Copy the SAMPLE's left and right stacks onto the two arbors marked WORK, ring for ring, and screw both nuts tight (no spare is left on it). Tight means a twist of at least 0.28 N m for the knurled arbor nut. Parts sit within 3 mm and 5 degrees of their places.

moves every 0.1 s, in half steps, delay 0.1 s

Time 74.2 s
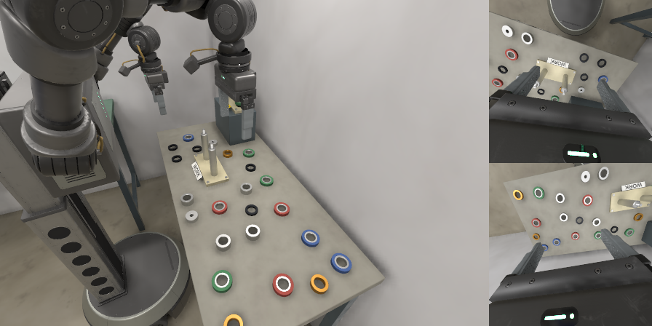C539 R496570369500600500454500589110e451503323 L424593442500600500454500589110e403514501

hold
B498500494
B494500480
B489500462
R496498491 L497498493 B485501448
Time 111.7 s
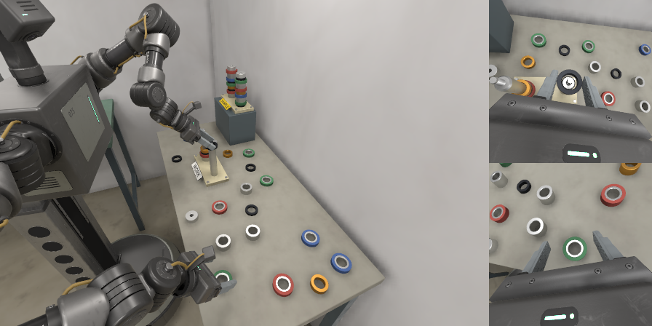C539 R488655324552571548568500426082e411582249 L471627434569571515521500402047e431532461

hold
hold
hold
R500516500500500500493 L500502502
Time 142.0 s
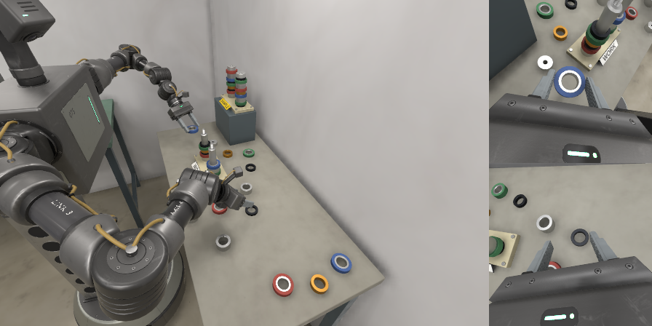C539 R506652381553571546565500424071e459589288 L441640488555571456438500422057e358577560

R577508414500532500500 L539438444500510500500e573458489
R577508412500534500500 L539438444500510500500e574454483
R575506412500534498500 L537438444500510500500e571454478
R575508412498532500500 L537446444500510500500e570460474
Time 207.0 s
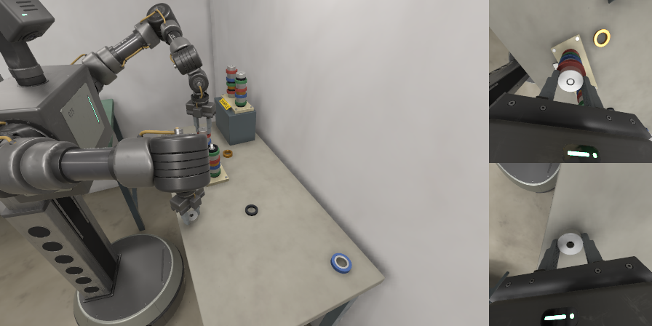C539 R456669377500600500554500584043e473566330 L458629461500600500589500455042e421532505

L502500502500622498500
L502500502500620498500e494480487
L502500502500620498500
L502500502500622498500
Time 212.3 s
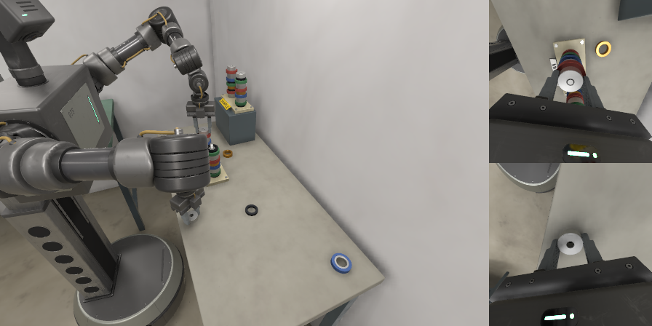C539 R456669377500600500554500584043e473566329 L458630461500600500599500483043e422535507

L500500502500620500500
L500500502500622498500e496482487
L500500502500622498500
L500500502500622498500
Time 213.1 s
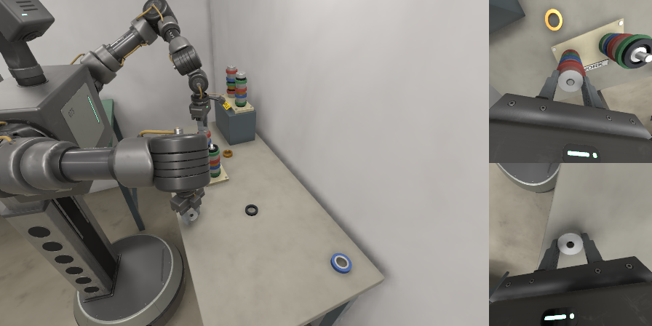C539 R456669377500600500554500584043e473566330 L458630461500600500473500404043e421529502

L500500502500596500500
L500500502500576500500
L500500502500566500500
L500500502500560500500
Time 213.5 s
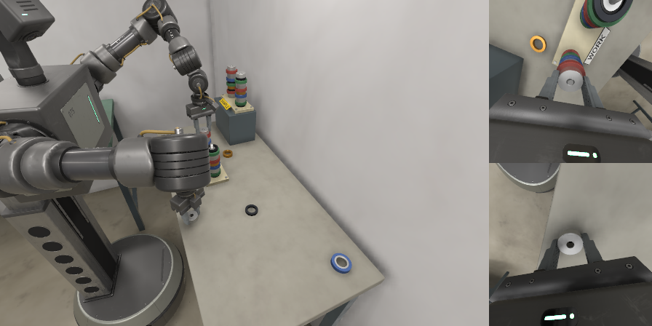C539 R456669377500600500554500584043e473566330 L458630462500600500413500451043e421528502

L502500500500546500500
L502500498498532500500e501508506
L500500500500498500500e500500500
hold
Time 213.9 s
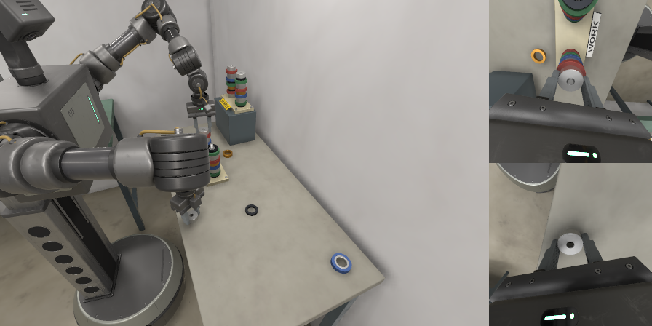C539 R456669378500600500554500584043e473566330 L458630462500600500403500477042e420528501

hold
hold
hold
L500500500500508500500
L500500500500522500500
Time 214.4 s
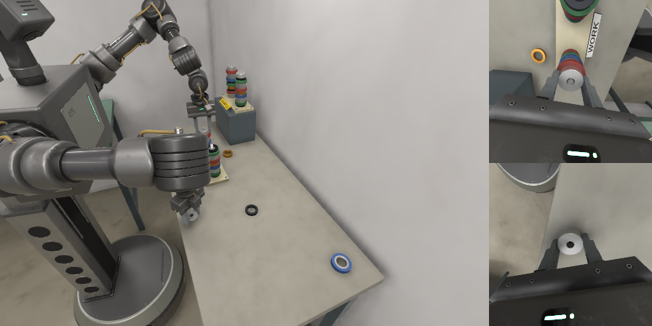C539 R456669378500600500554500584043e473566330 L458630462500600500404500473042e420528501

L500500500500532500500e502506502
L500500500500532500500e504512509
L500500500500522500500
hold
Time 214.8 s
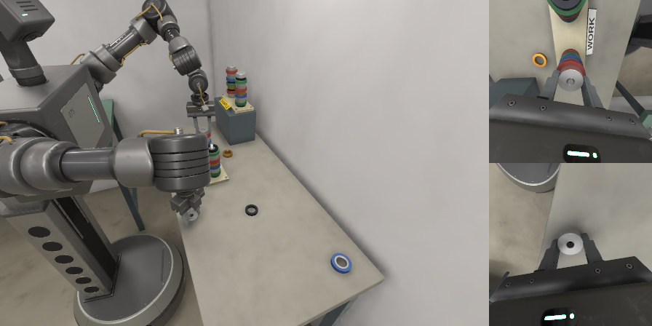C539 R456669378500600500554500584043e473566330 L458630462500600500400500491042e421529502

hold
L500500500500504500518
hold
hold
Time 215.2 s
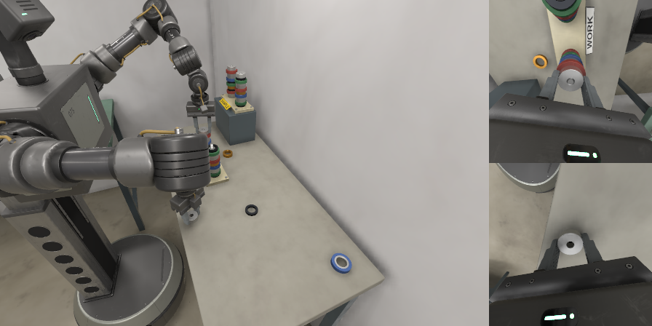C539 R456669378500600500554500584043e473566330 L458630462500600500400500492042e421529502

hold
hold
hold
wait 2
R500494500 L499496508
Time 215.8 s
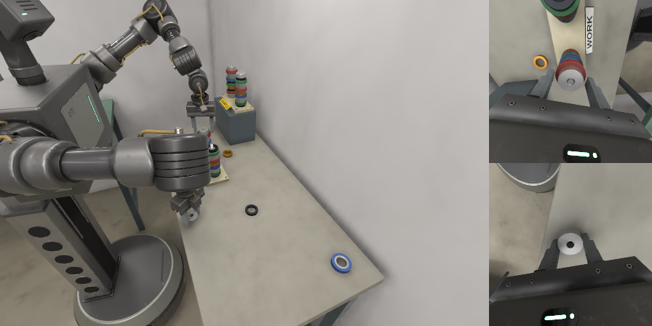C539 R456669378500600500554500584043e473566330 L458630462500600500400500494060e421529502

R501486504 L496490520
R504470513 L495486528
R506456525500496500500 L494484531
R510440545500492500500 L493482527
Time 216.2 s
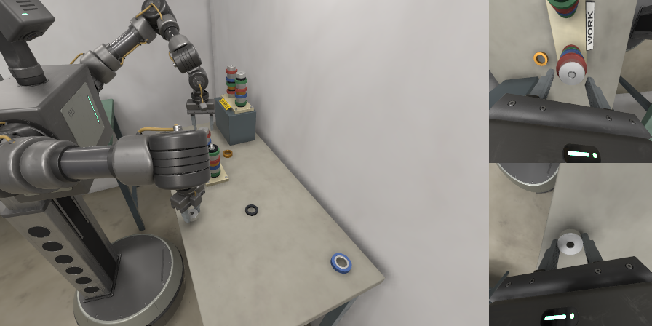C539 R456666379500600500554500584043e473564330 L457628465500600500400500494060e419528505

R515430562500488500500 L488482520
R518428570500482500500 L479480516
R520430571500480500500 L467476514
R520428571500478500500 L455472512
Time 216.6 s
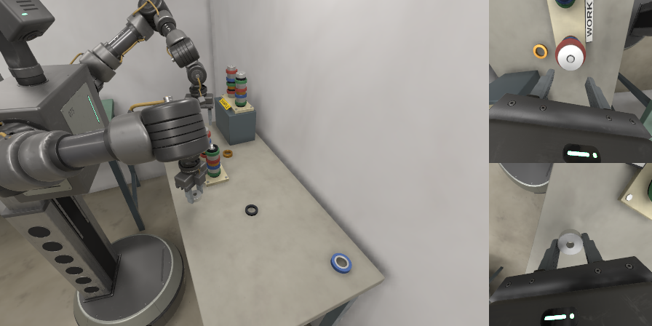C539 R460650392500600500544500590043e470550341 L454624471500600500400500494060e413525510

R518428570500478500500e476446555 L447470513
R518430570500478500500 L443470514
R517430572500480500500 L440468516
R519432575500480500500 L446470517
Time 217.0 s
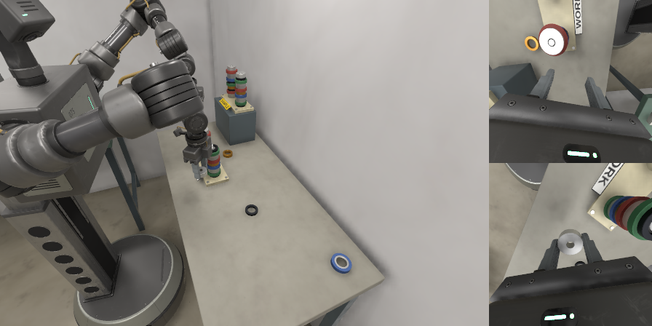C539 R464635408500600500529500596043e465540352 L442617473500600500400500494060e403520517

R519438577500478498500 L452474516
R515452574500480498500 L465480512
R514466570500484500500 L479488506
R512486557500486500500 L491494503
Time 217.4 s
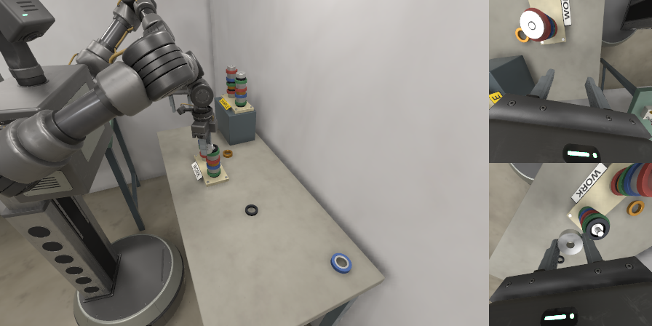C539 R467623424500600500515500599043e458534367 L433612476500600500400501494060e395518521

R512498547500488500500
R506506532
R502508521502496498500
hold
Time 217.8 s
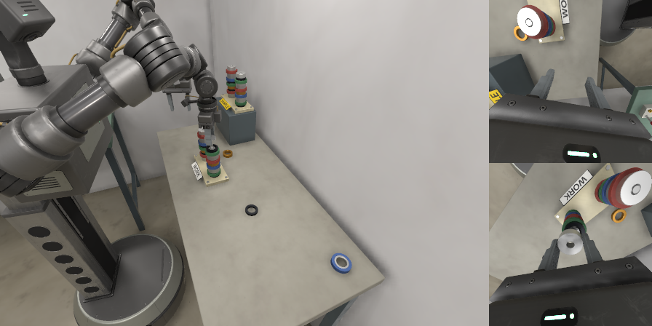C539 R469622433500600499508501600043e456535374 L433612477500600500400500494060e395518521

R500500502
R500498500500500500500
hold
R500500500
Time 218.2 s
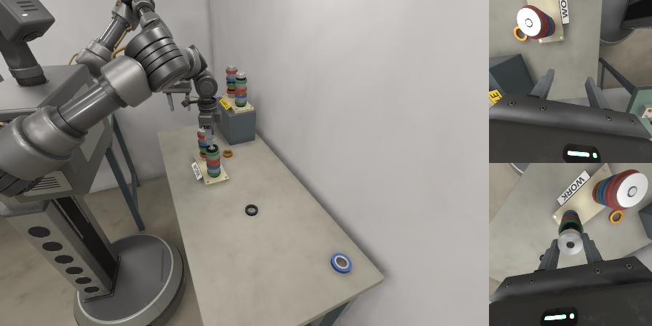C539 R470623434500600500507500600043e456535375 L433612477500600500400500494060e395518521

hold
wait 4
R502502500
R502504500
R502508500
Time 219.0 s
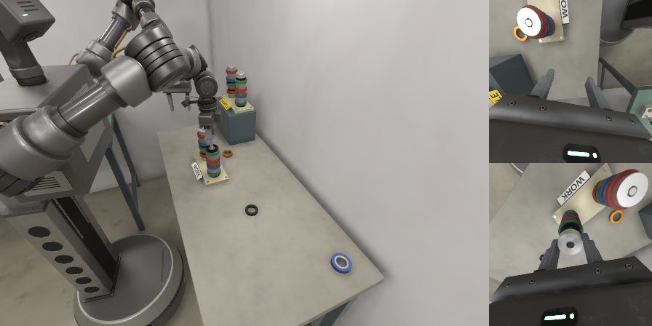C539 R470623434500600500507500600042e456536375 L433612477500600500400500494060e395518521

R500510500
R500512500
R498512500
R498510500
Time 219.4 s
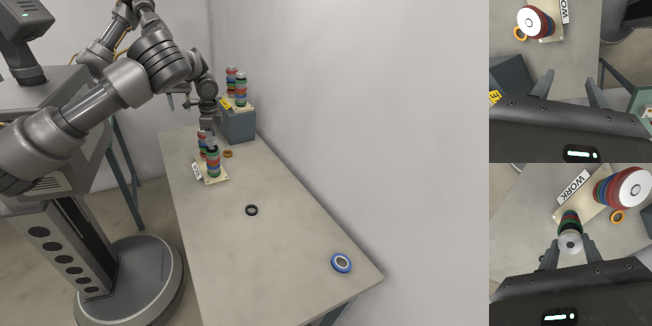C539 R470625434500600500507500600042e457537375 L433612477500600500400500494060e395518521

R500510500
R500510500
R500510500
R500510500
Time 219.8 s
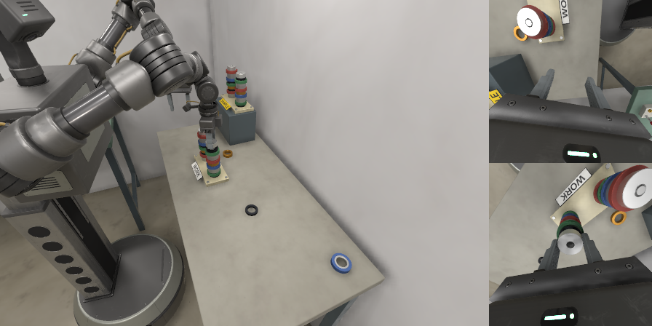C539 R470628434501600500507500600042e457539375 L433612477500600500400500494060e395518521

hold
hold
R500502500500542500506
R500502500500586500500
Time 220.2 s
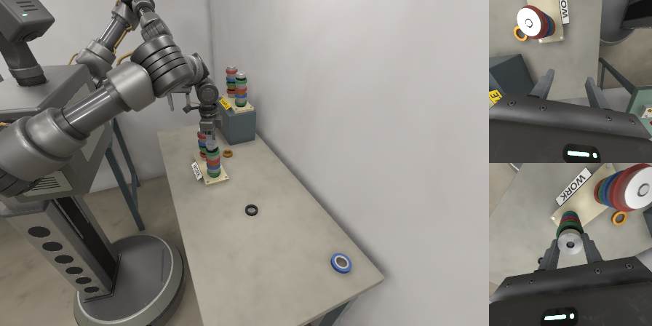C539 R470629434501600500510500599042e458540375 L433612477500600500400500494060e395518521

R500502500500610500500e509516497
R500502500500618500500e504508499
R500502500500622500500e502502498
R500502500502622500500e500498498
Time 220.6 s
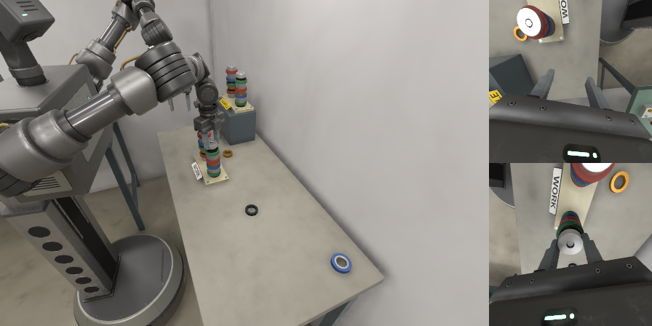C539 R470629434500600500579500561043e459542375 L433612477500600500400500494060e395517521

R500502500502620500500e500500498
R500502500500620500500e500500500
R502502500500620500500e502504500
R502502500500620500500e500500500
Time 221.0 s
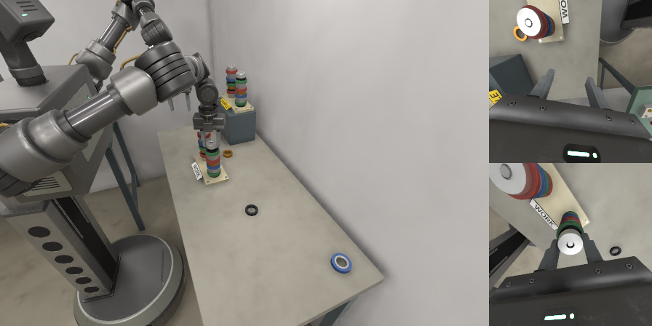C539 R470629434500600500597500476043e459542375 L433612477500600500400500494060e395517521

R502502500500620500500e502504500
R502502500500622500500e502504500
R502502500500622500500e500500500
R502502500500622500500e500500500
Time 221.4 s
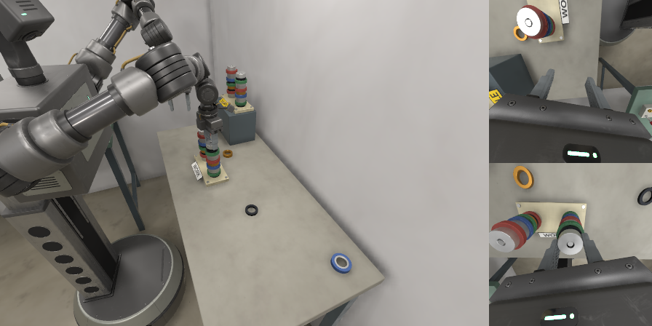C539 R470629434500600500542500409043e459542375 L433612477500600500400500494060e395517521

R502502500500622500500e498498500
R502502500500622498500e500500500
R502502498500620498500e502502500
R502502498500622500500e500500498
